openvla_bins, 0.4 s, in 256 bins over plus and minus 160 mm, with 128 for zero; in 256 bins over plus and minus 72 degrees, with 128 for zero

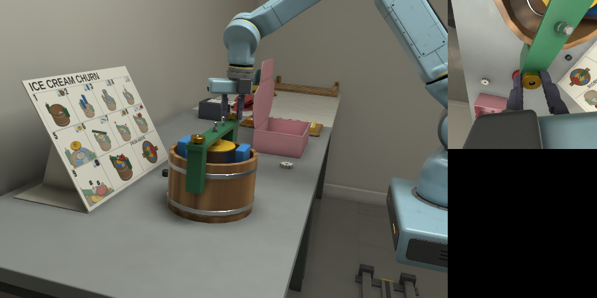R 33 -86 1070, -7 96 28, -96 1 -27, 27. Base. Camera 407, 7 -96 -28

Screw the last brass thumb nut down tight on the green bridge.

128 130 122 124 187 146 75 128 128 128
